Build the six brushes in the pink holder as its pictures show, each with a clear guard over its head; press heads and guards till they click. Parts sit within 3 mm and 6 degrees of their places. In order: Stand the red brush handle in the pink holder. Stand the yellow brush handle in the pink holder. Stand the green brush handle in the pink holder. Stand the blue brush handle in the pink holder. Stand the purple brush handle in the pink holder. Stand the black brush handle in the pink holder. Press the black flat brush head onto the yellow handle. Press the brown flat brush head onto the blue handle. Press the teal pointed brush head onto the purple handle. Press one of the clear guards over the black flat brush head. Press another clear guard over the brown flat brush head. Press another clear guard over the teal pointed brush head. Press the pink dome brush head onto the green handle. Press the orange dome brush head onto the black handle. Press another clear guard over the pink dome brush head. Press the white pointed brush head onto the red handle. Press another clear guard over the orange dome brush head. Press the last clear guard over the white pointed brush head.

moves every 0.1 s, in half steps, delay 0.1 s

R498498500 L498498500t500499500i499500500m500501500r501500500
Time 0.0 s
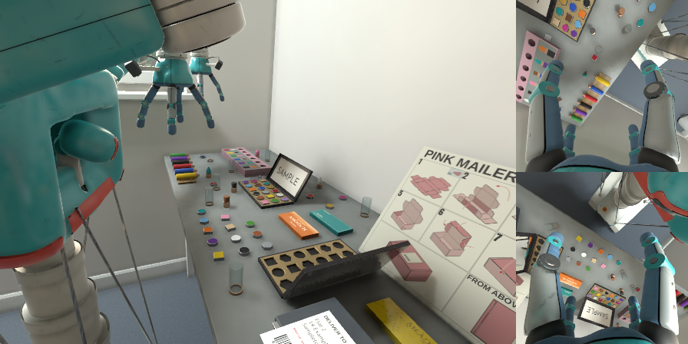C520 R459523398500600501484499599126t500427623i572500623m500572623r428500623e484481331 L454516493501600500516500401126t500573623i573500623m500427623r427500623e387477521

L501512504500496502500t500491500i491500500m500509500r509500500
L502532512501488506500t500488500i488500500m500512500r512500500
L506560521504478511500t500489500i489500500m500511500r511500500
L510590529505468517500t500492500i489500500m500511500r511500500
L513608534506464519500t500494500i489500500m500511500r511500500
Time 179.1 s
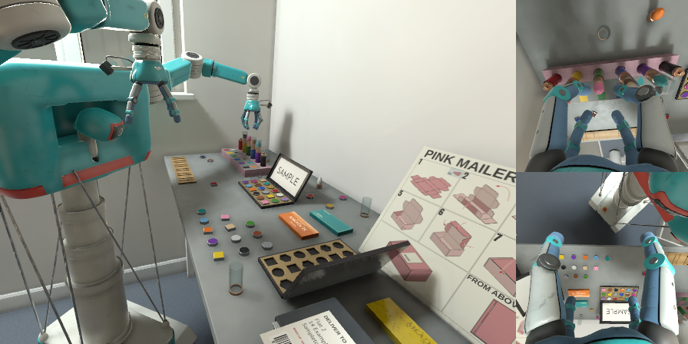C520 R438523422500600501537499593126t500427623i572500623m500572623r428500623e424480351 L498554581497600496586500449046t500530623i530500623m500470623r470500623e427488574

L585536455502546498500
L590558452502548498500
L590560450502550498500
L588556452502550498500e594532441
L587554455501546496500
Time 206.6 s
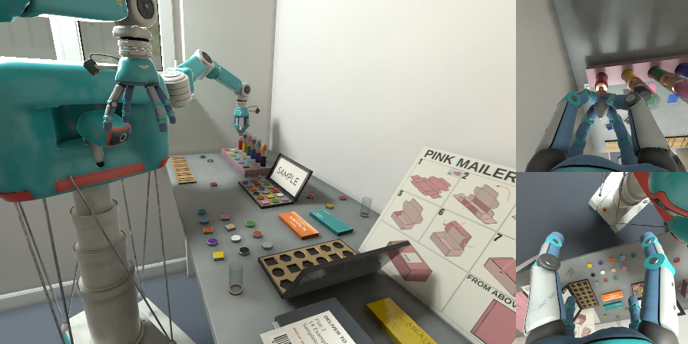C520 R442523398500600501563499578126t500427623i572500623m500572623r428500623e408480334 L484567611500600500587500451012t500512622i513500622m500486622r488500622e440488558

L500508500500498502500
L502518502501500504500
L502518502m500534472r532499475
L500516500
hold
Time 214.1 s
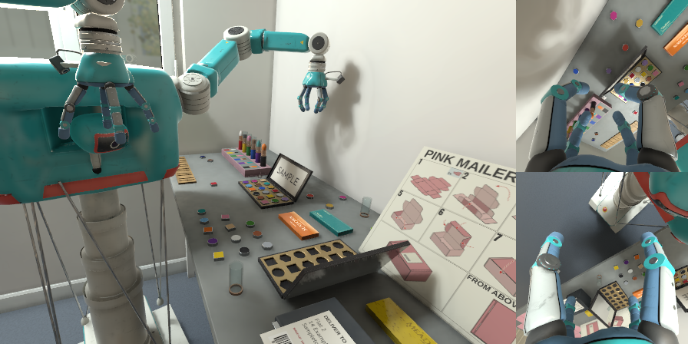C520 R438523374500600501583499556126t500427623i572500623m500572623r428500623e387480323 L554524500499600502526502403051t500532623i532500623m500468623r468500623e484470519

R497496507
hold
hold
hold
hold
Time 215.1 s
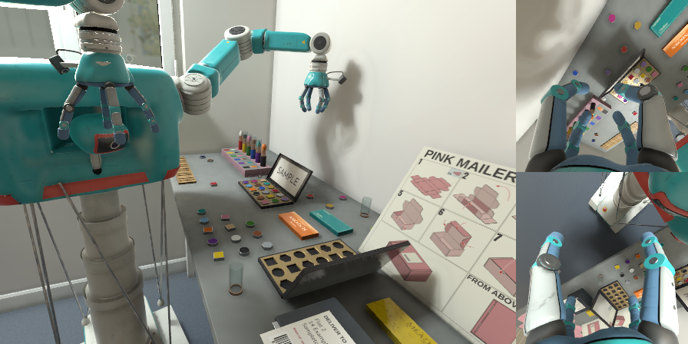C520 R438523373500600501583499556126t500427623i572500623m500572623r428500623e388480322 L554524500499600501526502403051t500532623i532500623m500468623r468500623e484470519

L471522422500514500500
L460530402500518500500
L455536393498520500500
L452538387498522500500
L453538385498522500500e540512488
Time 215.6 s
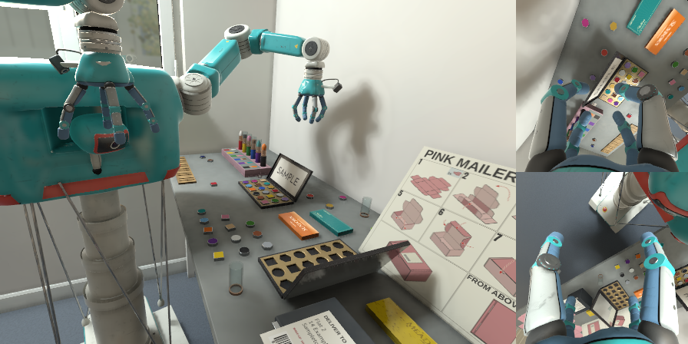C520 R438523374500600501583499556126t500427623i572500623m500572623r428500623e388480322 L545531478499600502513502401051t500532623i532500623m500468623r468500623e485469517

L453538385498520500500e555518481
L453536387498520500500e566522471
L453536387500522500500e578530460
L453536385500522498500e590542450
L453538385498520500500
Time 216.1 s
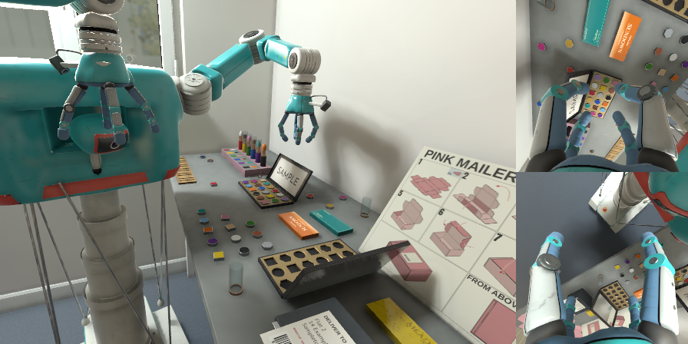C520 R438523374500600501583499556126t500427623i572500623m500572623r428500623e388480322 L532542447500600502492502400051t500532623i532500623m500468623r468500623e501474511

L453538385498520500500
L453538385498520500500
L453536387498520500500
L453536385498522500500
L453536385498522500500
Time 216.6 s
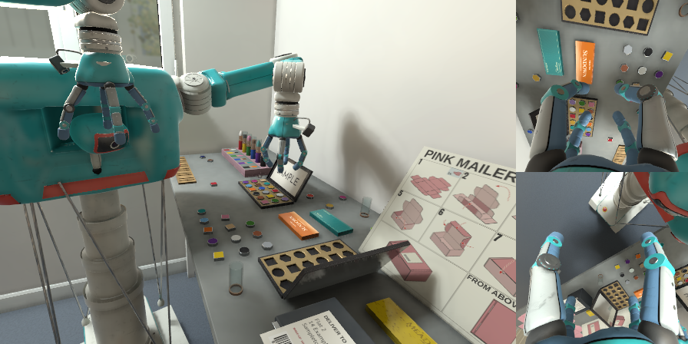C520 R438523373500600501583499556126t500427623i572500623m500572623r428500623e388480322 L519552415500600501473501404051t500532623i532500623m500468623r468500623e526494487

L451538385498520500500e531566366
L451538385498520500500
L451536385498522498500
L451536385498522500500
L452536389500520500500
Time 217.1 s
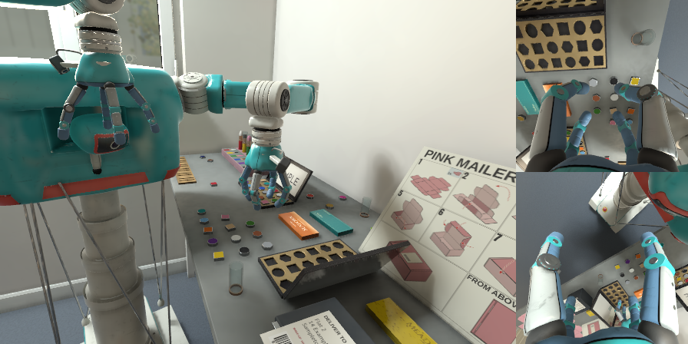C520 R438523373500600501583499556126t500427623i572500623m500572623r428500623e388480322 L506563384500600501454500411051t500532623i532500623m500468623r468500623e534512451

L459534406500518500500
L467530425498514500500
L479528455498510500500
L490526480
L497516494
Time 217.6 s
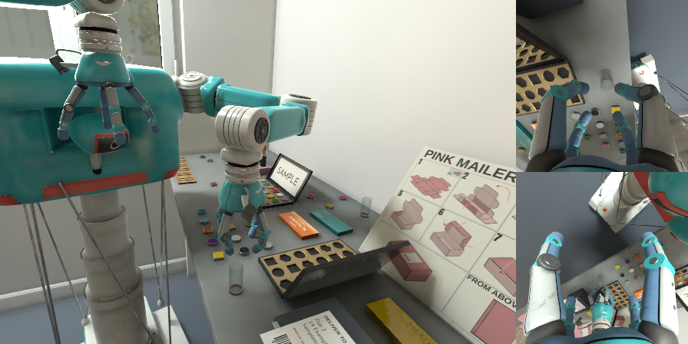C520 R438523373500600501583499556126t500427623i572500623m500572623r428500623e388480322 L496573361500600501442501419051t500532623i532500623m500468623r468500623e527521427

L498504500
hold
L498498502
hold
hold
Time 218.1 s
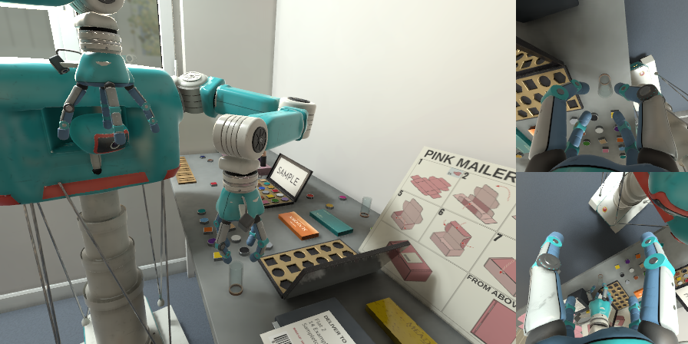C520 R438523373500600501583499556126t500427623i572500623m500572623r428500623e388480322 L495575360500600501441500419051t500532623i532500623m500468623r468500623e526522426

hold
L494514501498500498500t500495500i495500500m500505500r505500500
L490532502
L490546502t500495500m500505500r505500500
L494548501t500495500i495500500m500505500r505500500
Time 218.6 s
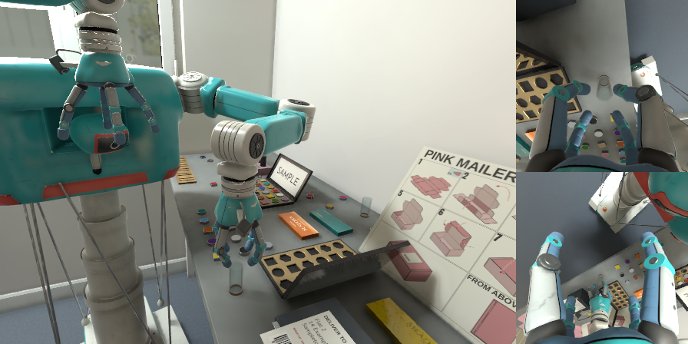C520 R438523373500600501583499556126t500427623i572500623m500572623r428500623e388480322 L494579360500600500441500419045t500529623i530500623m500471623r471500623e526524426

L498538500t500495500i495500500m500505500r505500500
L498526502t500495500i495500500m500505500r505500500
L498512502t500495500i495500500m500505500r505500500
Lt500495500i495500500m500505500r505500500
L500498500t500495500i495500500m500505500r505500500
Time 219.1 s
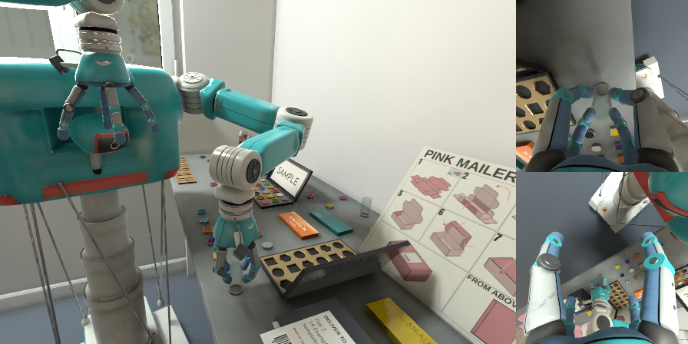C520 R438523373500600501583499556126t500427623i572500623m500572623r428500623e388480322 L494588360500600500441500419031t500521623i523500623m500477623r477500623e525529426

Lt500495500i495500500m500505500r505500500
Lt500499500i495500500m500503500r505500500
Li499500500m500500499r503500500
Lt500489494i485500492m500516492r515500492
Lt500479488i472500482m500529482r528500482
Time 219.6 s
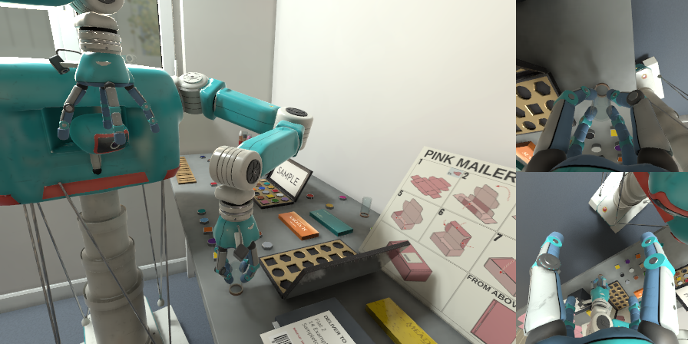C520 R438523373500600501583499556126t500427623i572500623m500572623r428500623e388480322 L494589360500600499441500419024t500518624i519500624m500481624r482500624e525529426

L498494502t500473482i464500472m500537472r536500472
L498478502m500536473r534500473
L500458500i465500474
L500444500
L498438502
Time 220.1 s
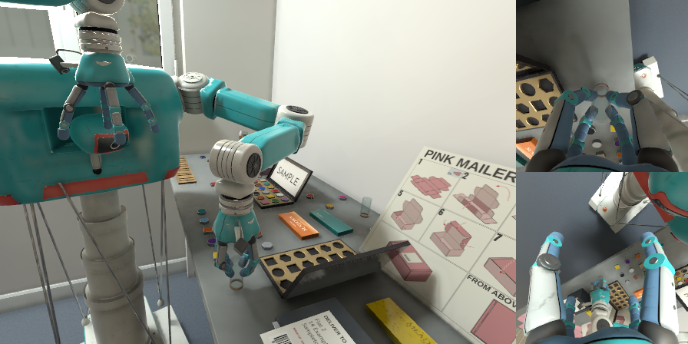C520 R438523373500600501583499556126t500427623i572500623m500572623r428500623e388480322 L494585360500600499441500419020t500516622i517500622m500483622r484500622e525527426

L498448502
L498462500
L498482500
hold
hold
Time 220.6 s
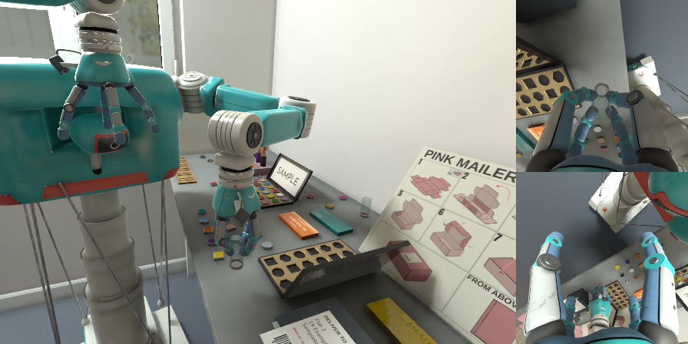C520 R438523373500600501583499556126t500427623i572500623m500572623r428500623e388480322 L494574360500600499441500419020t500516622i517500622m500483622r484500622e526521426

B500500501
B496500508
B488500522
R497496507 L497494507 B481500539
L498494509 B475501551
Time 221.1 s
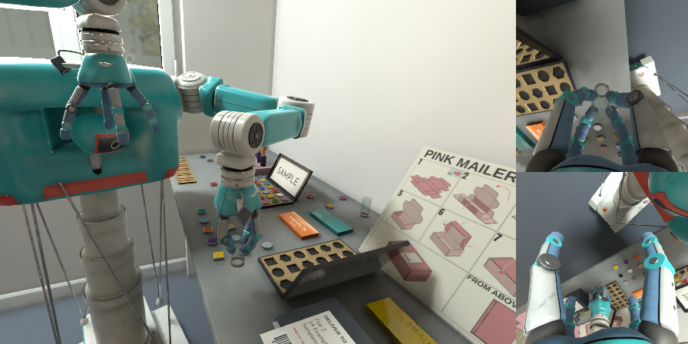C520 R439524376500600501581499559126t500427623i572500623m500572623r428500623e389480324 L494574364500600500444500417020t500516622i517500622m500483622r484500622e525521431

B470502563
L500498502 B467503573
R500498502 B467504581
B468505585
L502498500 B471506585
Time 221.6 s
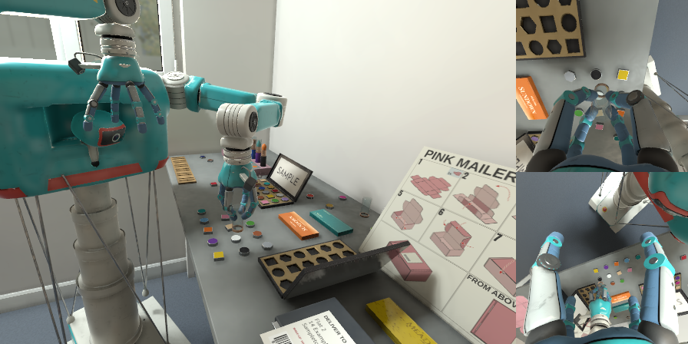C520 R435523397500600501569499572126t500427623i572500623m500572623r428500623e396480336 L492573395500600500459500409020t500516622i517500622m500483622r484500622e510521466

B477508576
B484510563
B492511548
hold
L502500498
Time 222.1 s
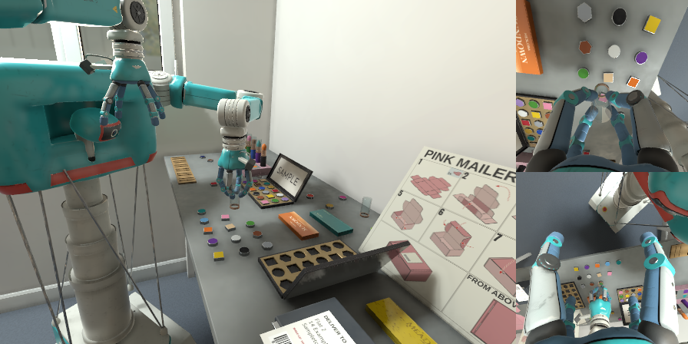C520 R432523413500600501556499583126t500427623i572500623m500572623r428500623e404480346 L488573421501600499476500403020t500516622i517500622m500483622r484500622e494521494

R497498496 L499498494
hold
hold
hold
hold
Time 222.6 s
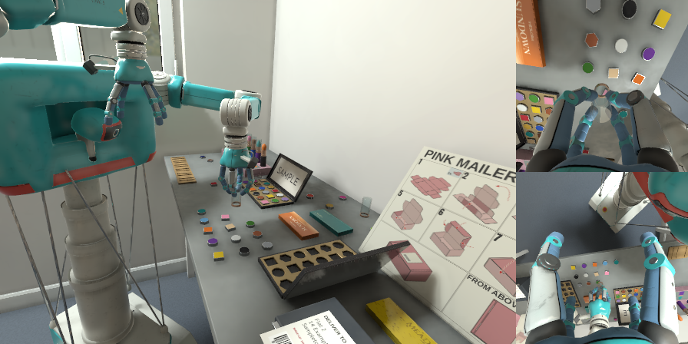C520 R432523414500600501553499585126t500427623i572500623m500572623r428500623e407480347 L489573424500600500478500402020t500516622i517500622m500483622r484500622e493521497

hold
L499496504 B500500500
L502492522
L505486548
L513480577500502500500
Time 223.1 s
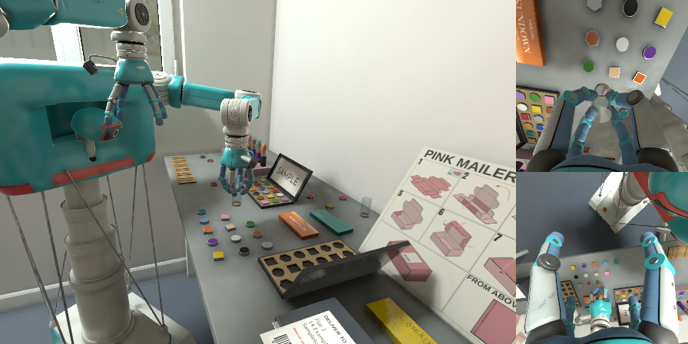C520 R432523414500600501553499585126t500427623i572500623m500572623r428500623e406480347 L489573425500600500478500402020t500516622i517500622m500483622r484500622e493521499

L517476599
L518472615
L517470617500502500500
L519470617
L519470619502502502500
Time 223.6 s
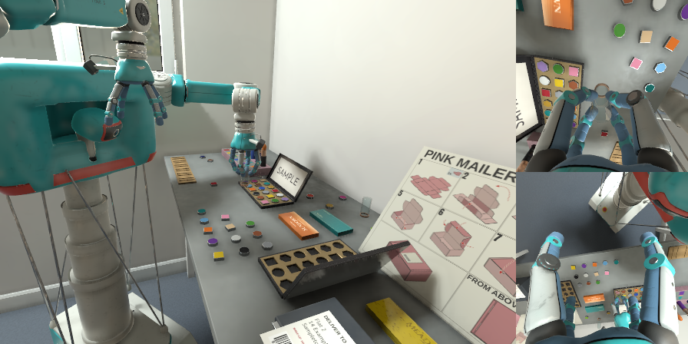C520 R433523414500600501553499585126t500427623i572500623m500572623r428500623e407480347 L494567452501600499477499403020t500516622i517500622m500483622r484500622e489514525

L519470619502502502500
L519470619
L519470619500502500500
L517470619
L519470619502502502500
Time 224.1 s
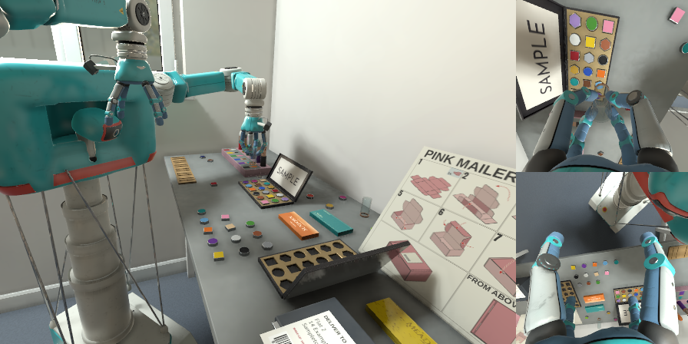C520 R433523414500600501553499585126t500427623i572500623m500572623r428500623e407480347 L500560484500600499475499403020t500516622i517500622m500483622r484500622e472499551

L519470619502502502500
L519470619
L519470621500502500500
L518470615
L520472612502502500500e455472511
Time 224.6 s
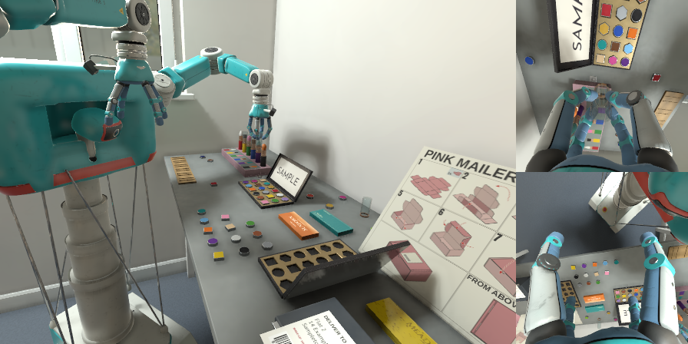C520 R433523414500600501553499585126t500427623i572500623m500572623r428500623e407480347 L506553516500600500474500403020t500516622i517500622m500483622r484500622e451482562

L515484599m501535474
L511496577500502500500
L507510546
L503518518
L501516504
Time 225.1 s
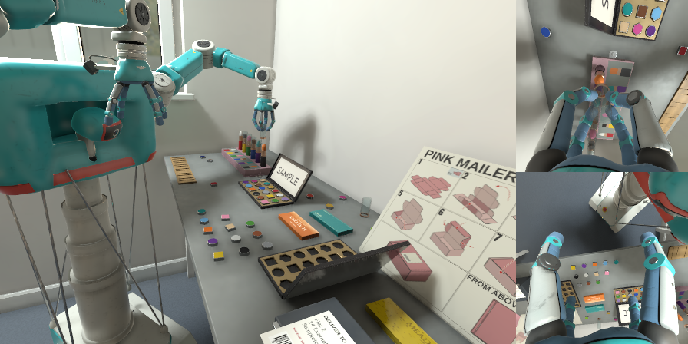C520 R433523414500600501553499585126t500427623i572500623m500572623r428500623e407480347 L510550539501600500473500404020t500516622i517500622m500483622r484500622e444477563

hold
L498500500
hold
hold
hold
L504508497
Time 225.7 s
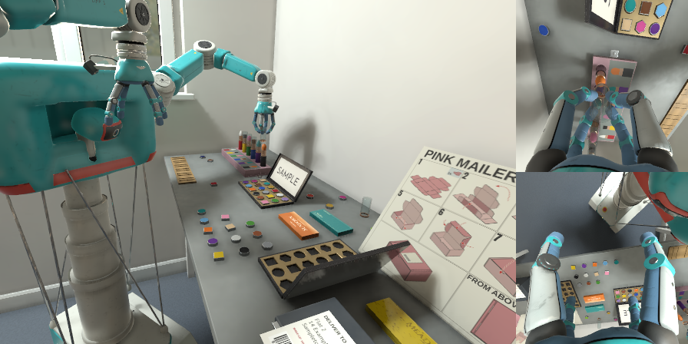C520 R433523414500600501553499585126t500427623i572500623m500572623r428500623e407480347 L511553540500600500473500404020t500516622i517500622m500483622r484500622e444478563

L507518495500500498500
L506524497m501535474
L500526498m501535474
L498530500m501535474
L500534500m501535474
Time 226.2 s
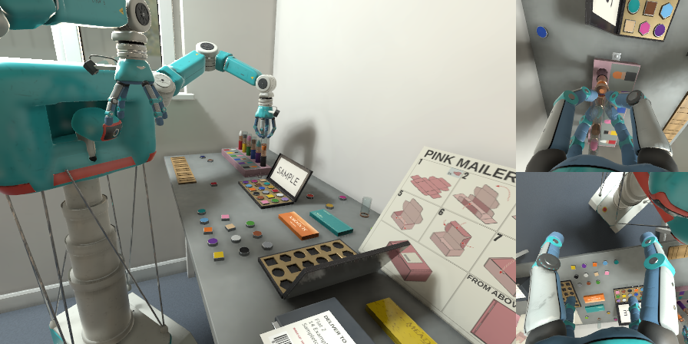C520 R433523414500600501553499585126t500427623i572500623m500572623r428500623e407480347 L512558539501600500473500404020t500516622i517500622m500483622r484500622e447479563

L500536502m501535474
L498536500500502500500m501535474
L496534499m501535474
L493530497500502502500m501535474
L491526498501502504500m501535474
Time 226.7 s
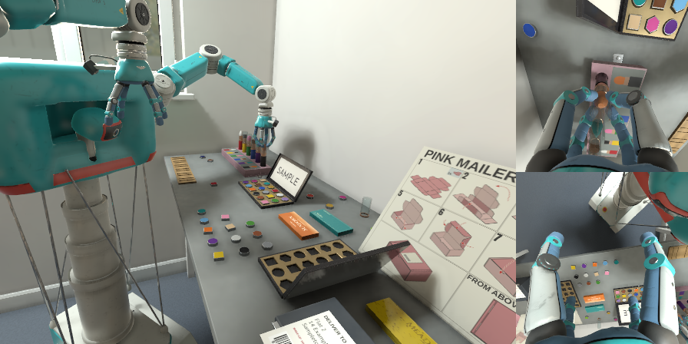C520 R433523414500600501553499585126t500427623i572500623m500572623r428500623e407480347 L512568539501600500472500404020t500516622i517500622m500483622r484500622e450482563

L489528498499502506500t500475484m501535474
hold
hold
L496514501500498502500
L499504504500498500500
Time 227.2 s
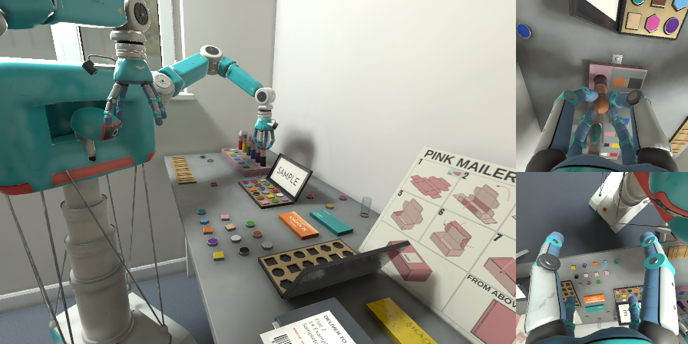C520 R432523414500600501553499585126t500427623i572500623m500572623r428500623e407480347 L511570538500600500471500404019t500516622i517500622m500483622r484500622e451483563

L501496504
L501490504500498500500
L500488502
hold
hold
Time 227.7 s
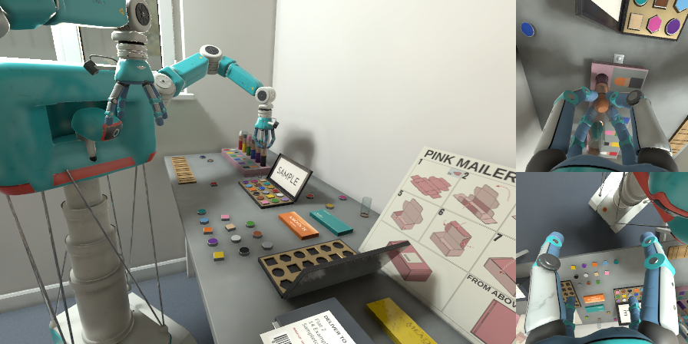C520 R433523414500600501553499585126t500427623i572500623m500572623r428500623e407480347 L512569539501600500473500404019t500516622i517500622m500483622r484500622e450482563

L500496502
hold
hold
hold
L498502500t500486492i480500489m500520489r519500489
L498506500t500499500i499500500m500501500r501500500
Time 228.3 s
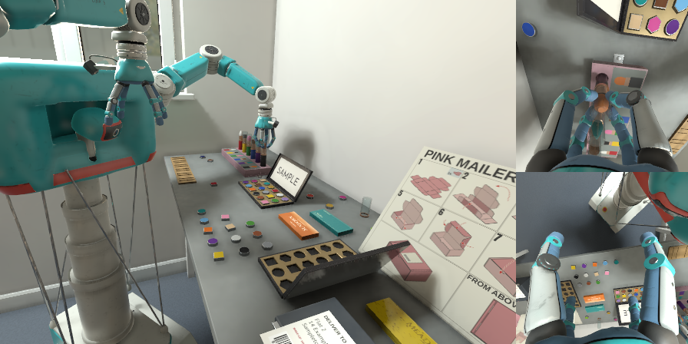C520 R433523414500600501553499585126t500427623i572500623m500572623r428500623e407480347 L512568539501600500473500404019t500516622i517500622m500483622r484500622e450482563

L498506500t500502500i501500500m500499500r499500500
Lt500503500i502500500m500498500r498500500
Lt500503499i503500499m500497499r497500499
Lt500508500i508500500m500492500r492500500
Lt500508500i509500500m500492500r492500500
